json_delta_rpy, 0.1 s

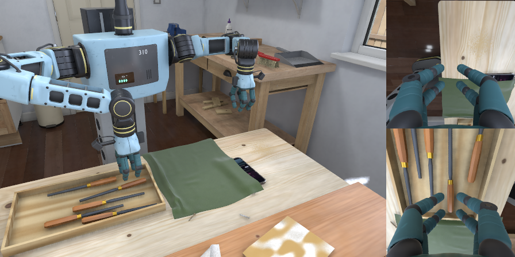R 381 -150 66, 0 0 -100, -99 12 0, 21, tips 19 -19 131, 19 18 131, -19 18 131, -19 -18 132. L 336 343 152, 0 0 -100, 99 -17 0, 22, tips 19 19 131, 19 -19 131, -19 -19 131, -19 19 131. Base. Camera 1027 -365 561, -73 50 -47, 56 83 1

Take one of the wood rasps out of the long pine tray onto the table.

{"right": {"position": {"x": 0.8, "y": 0.6, "z": -10.4}, "grip": 0.22, "thumb": {"thumb_x": 0.0, "thumb_y": -2.9, "thumb_z": 0.0}, "index": {"index_x": 0.0, "index_y": 2.8, "index_z": -0.2}, "middle": {"middle_x": 0.0, "middle_y": 2.4, "middle_z": -0.4}, "ring": {"ring_x": 0.0, "ring_y": -2.8, "ring_z": -0.2}}}
